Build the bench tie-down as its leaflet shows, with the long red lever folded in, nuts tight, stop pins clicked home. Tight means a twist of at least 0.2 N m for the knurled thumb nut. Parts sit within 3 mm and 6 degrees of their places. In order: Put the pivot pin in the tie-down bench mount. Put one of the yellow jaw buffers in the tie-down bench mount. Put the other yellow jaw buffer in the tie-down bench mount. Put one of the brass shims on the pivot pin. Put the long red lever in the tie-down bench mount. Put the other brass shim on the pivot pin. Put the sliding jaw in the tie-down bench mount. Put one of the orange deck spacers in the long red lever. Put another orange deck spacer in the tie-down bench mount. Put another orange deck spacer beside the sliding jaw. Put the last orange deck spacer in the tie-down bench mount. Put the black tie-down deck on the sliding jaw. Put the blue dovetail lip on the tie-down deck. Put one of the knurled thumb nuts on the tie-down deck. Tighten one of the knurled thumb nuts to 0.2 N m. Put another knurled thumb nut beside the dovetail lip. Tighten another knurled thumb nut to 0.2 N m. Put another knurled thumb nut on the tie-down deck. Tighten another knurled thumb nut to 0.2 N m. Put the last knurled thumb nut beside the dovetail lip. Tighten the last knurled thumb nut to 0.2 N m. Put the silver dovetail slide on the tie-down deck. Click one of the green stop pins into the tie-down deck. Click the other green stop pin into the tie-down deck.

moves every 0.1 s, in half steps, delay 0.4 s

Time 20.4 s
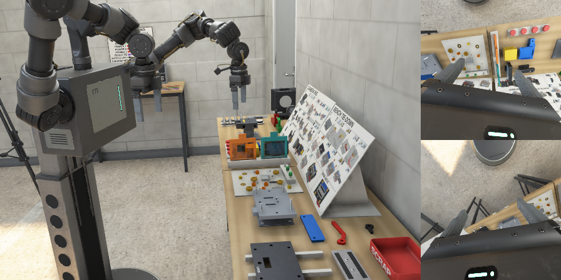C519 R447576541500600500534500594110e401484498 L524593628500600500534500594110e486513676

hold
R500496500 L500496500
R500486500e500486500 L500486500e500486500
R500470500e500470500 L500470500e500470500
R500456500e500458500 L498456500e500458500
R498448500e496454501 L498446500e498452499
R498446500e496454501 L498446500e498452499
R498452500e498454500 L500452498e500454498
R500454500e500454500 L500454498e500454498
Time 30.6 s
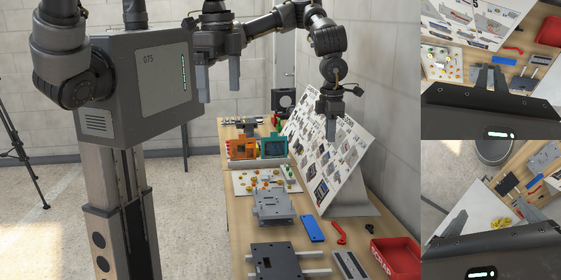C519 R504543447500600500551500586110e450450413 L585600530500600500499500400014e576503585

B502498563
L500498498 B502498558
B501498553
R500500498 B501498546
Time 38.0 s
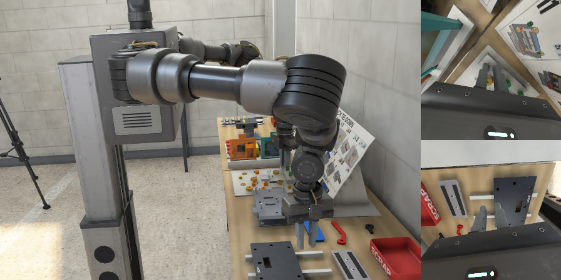C519 R549640449500600500402500481019e536534402 L567655611500600500551500414014e531545641

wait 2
L500492500
L500484500
L499474496
L494466485
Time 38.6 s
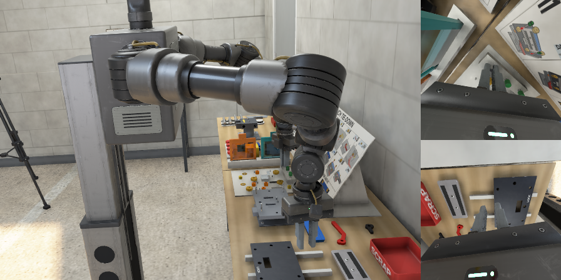C519 R549640449500600500402500481019e536534402 L567655611500600500551500414007e531546641

L478466452
L464472416
L457480395
L453484388
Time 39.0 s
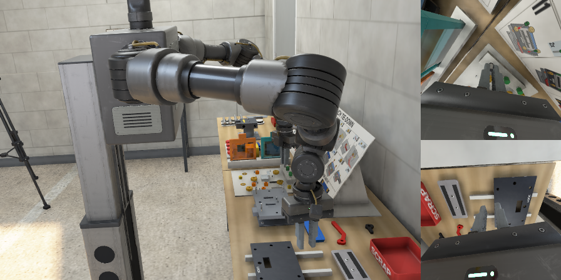C519 R549640449500600500402500481019e536534402 L567651611500600500551500414007e531544642

L450486386e538504442
L451486388e540504433
L453486388e541506422
L451486388e540506417
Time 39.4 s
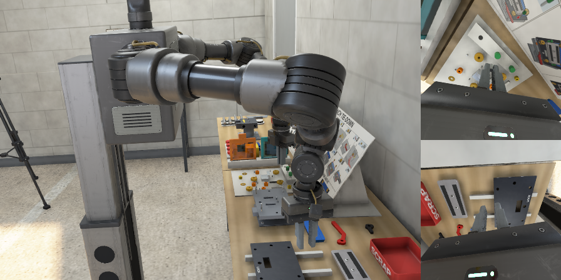C519 R549640449500600500402500481019e536534402 L560646594500600500551500414007e533542639

L451486388e538506409
L453486388e534506401
L453488388e530508392
R500500500 L451488388e525506387
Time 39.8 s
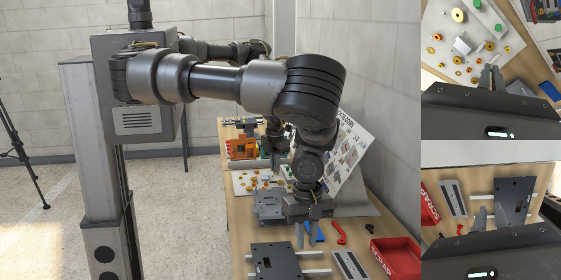C519 R549640449500600500402500481019e536534402 L550644572500600500551500414007e541543625

L451496388
L452506392
L460516411
L472518433
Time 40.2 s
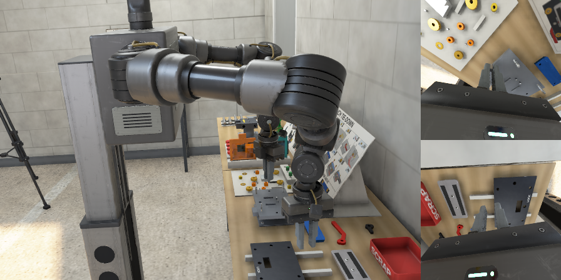C519 R549640449500600500402500481019e536534402 L540641549500600500551500414007e548545606

L485518462498500500500
L495514487
L498508500
hold
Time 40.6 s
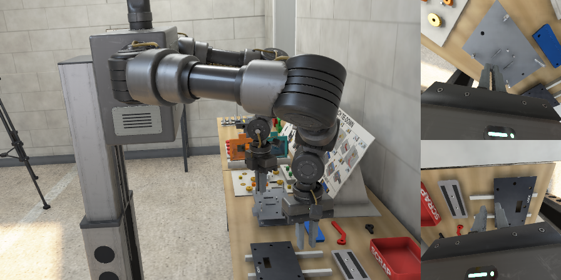C519 R549640449500600500402500481019e536534402 L532642530500600501551501414007e550548583

hold
hold
hold
hold
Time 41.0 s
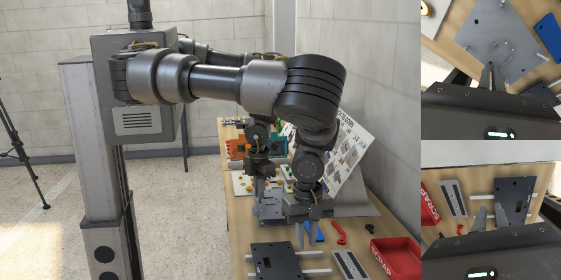C519 R549640449500600500402500481019e536534402 L530645526500600500551500414007e549551578

hold
L500502502
L500504502
L500506502
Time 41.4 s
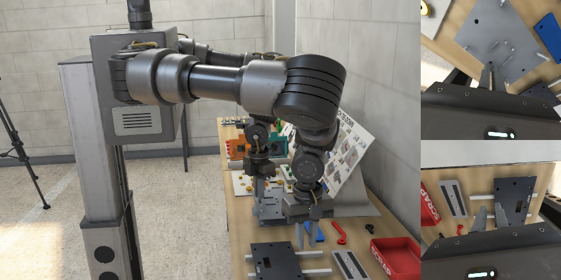C519 R549640449500600500402500481019e536534402 L530645526500600500551500414007e549551578

L502508501
L500510500
L500510500
L500510500
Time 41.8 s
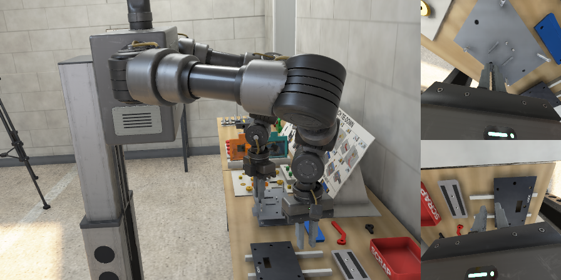C519 R549640449500600500402500481019e536534402 L530645527500600500551500414007e549552579

L500512500
L500508498
hold
hold
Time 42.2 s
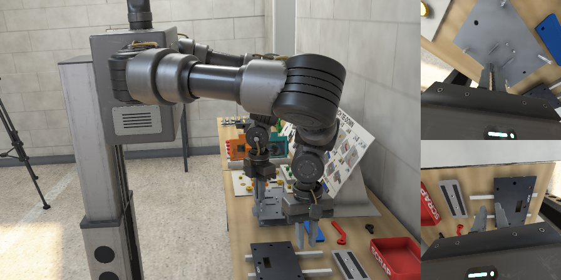C519 R549640449500600500402500481019e536534402 L531647527500600500551500414007e549553579

L500500500
hold
hold
hold
L500500500500500500510
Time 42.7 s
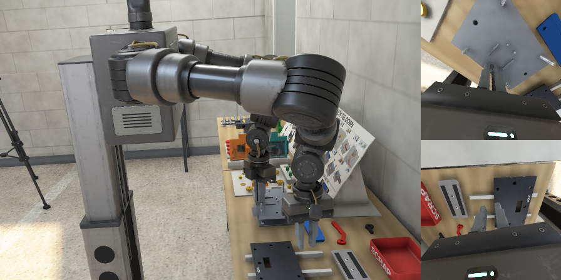C519 R549640449500600500402500481019e536534402 L531648527500600500551500414007e549554578

L500500500500500500506
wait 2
L500494500
L498480500
L506472509e507466504
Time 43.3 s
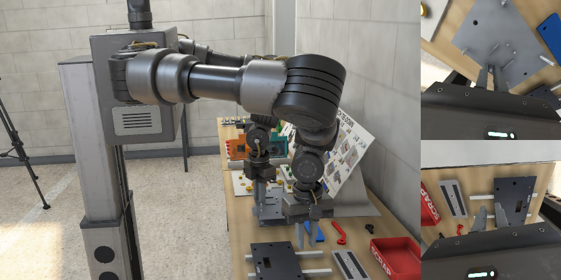C519 R549640449500600500402500481019e536534402 L531648527500600500551500414014e549554579

L524474531e509460529
L542484556
L558494579500500500500
L564504590
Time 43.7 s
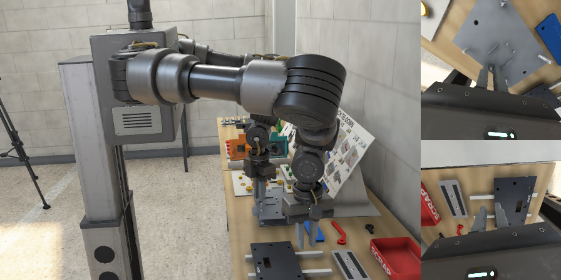C519 R549640449500600500402500481019e536534402 L530646527500600500551500414013e549553579

L569508592
L567514593
L566522589
L564532588
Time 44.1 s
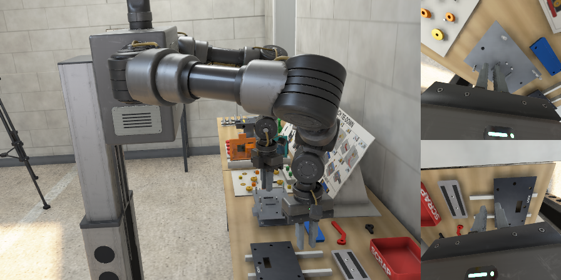C519 R549640449500600500402500481019e536534402 L540643539500600500551500414013e550546589

L563534584
L554530573e487502540
L539522552
L524512531
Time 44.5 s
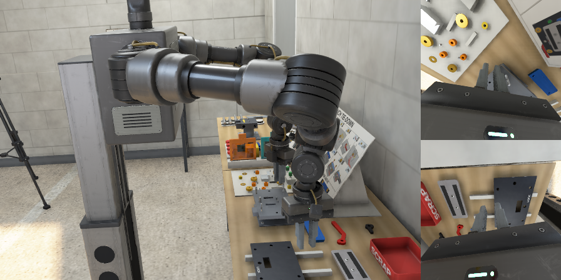C519 R549640449500600500402500481019e536534402 L553647557500600500551500414013e548545607

hold
L503500503
L500500500
hold
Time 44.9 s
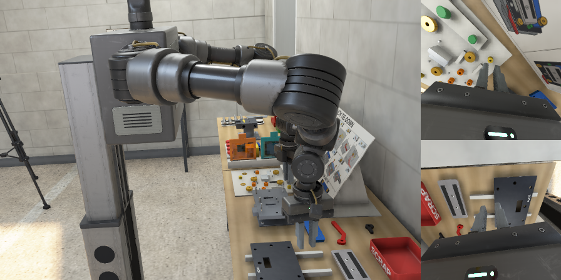C519 R549640450500600500402500481019e536534402 L563652570500600500551500414013e545547615

hold
L498508499500500500508
L498516499
L498526500
L500530500
L500526500
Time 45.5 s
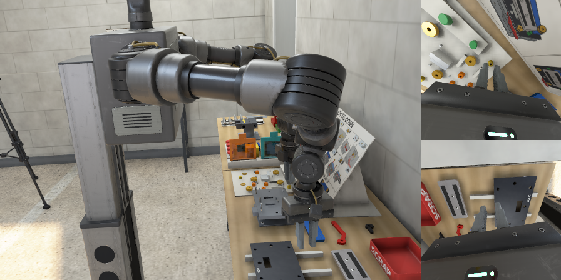C519 R549640449500600500402500481019e536534402 L564653571500600500551500414013e544547616

L500516500
L500508500
hold
hold
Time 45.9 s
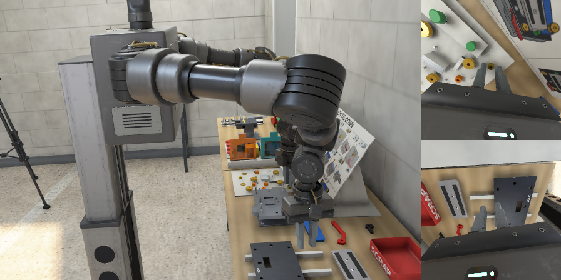C519 R549640449500600500402500481019e536534402 L563658571500600500551500414021e544550615

hold
L500500500500500500479
hold
hold
hold
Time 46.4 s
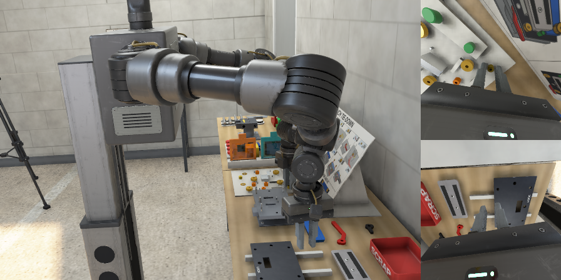C519 R549640449500600500402500481019e536534402 L563659571500600500551500414021e544552614

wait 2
L498482499
L496462491500498500500
L485442462500486500500
L472434433500474500500
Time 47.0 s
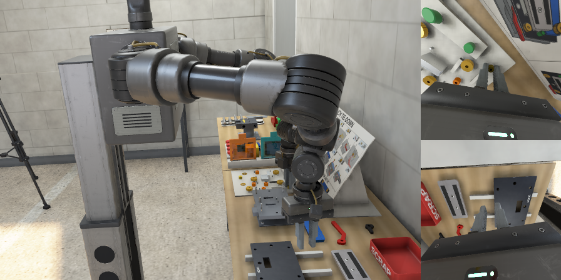C519 R549640449500600500402500481019e536534402 L563659571500600500551500414012e544552614

L464428410500466500500
L461430404500464500500e523470433
L459440399500462502500e522476421
L458458399500460502500e518488413
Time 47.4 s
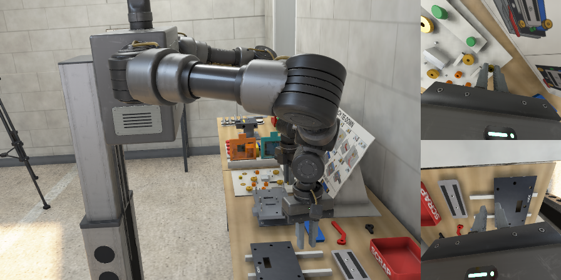C519 R549640449500600500402500481019e536534402 L562653568500600500554500416012e545548615

L457490395500458502500e512514403
L457522397500460500500e505532398
L462538410500466500500e499536408
L472538433500476500500e497520427
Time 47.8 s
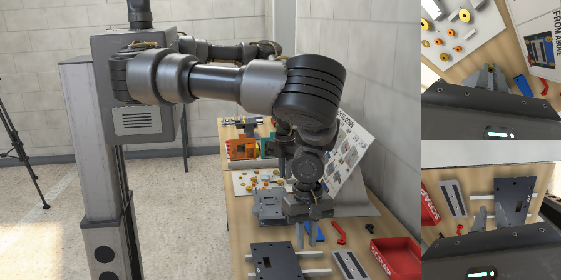C519 R549640449500600500402500481019e536534402 L555640549500600500573499431012e549543603

L485528464500486500500e498506455
L495518489
L500508500
hold
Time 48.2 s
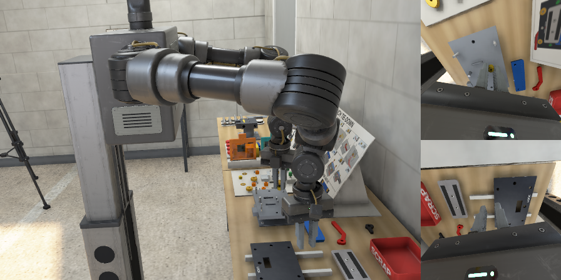C519 R549640449500600500402500481019e536534402 L547641529500600500588500453012e550547584

hold
hold
hold
L499504502
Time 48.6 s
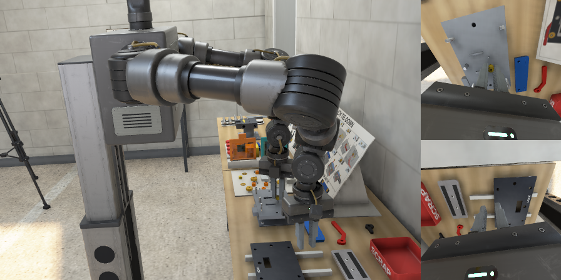C519 R549640449500600500402500481019e536534402 L545646525500600500591500459012e550548578

L499508502
L500510502
L500510500
L500512500
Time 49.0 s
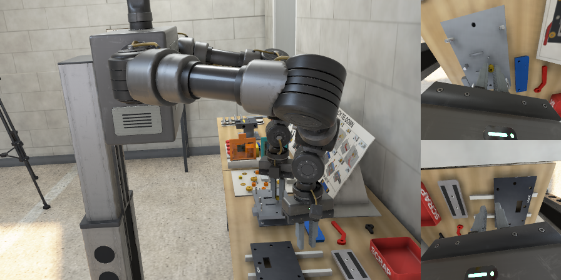C519 R549640449500600500402500481019e536534402 L545646524500600500591500459012e550548578

L500512500
hold
hold
hold
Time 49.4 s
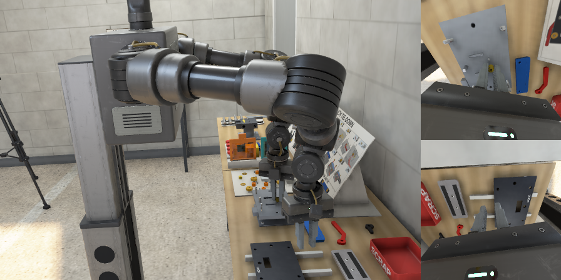C519 R549640449500600500402500481019e536534402 L545647525500600500591500459012e549550578

L500500500
hold
hold
hold
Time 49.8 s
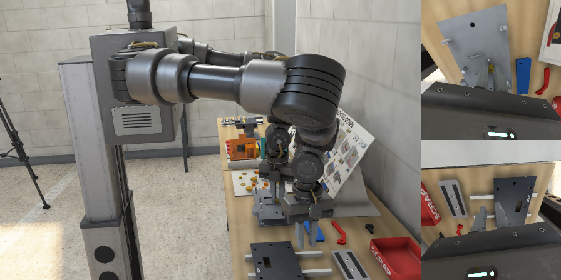C519 R549640449500600500402500481019e536534402 L545648525500600500591500459012e549550578

L500500500500500500510
L500500500500500500507
hold
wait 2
L499488502
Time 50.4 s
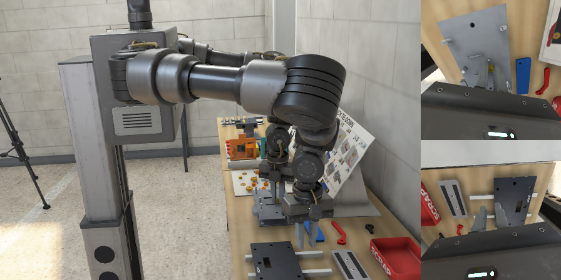C519 R549640449500600500402500481019e536534402 L545648525500600500591500459012e549550578

L497474507
L488476536
L475490576500498500500
L463506605500496500500
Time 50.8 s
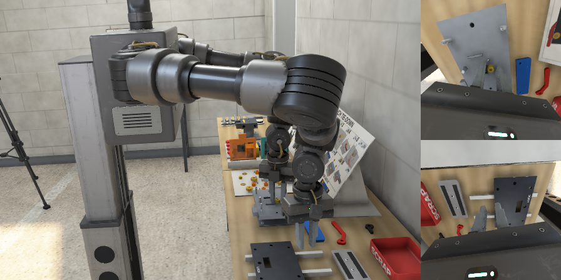C519 R549640449500600500402500481019e536534402 L545648525500600500591500459020e549551578

L460512618498494500500
L459514621e482504613
L460514618500496500500
L460514618502496500500
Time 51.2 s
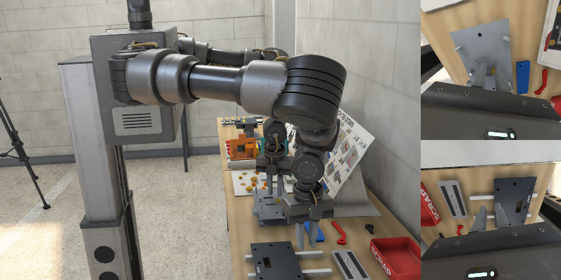C519 R549640449500600500402500481019e536534402 L542645531500600500591500459019e550548585

L458514619
L458514619500496502500
L459516621500496502500e436502620
L460514616500496500500e429496616
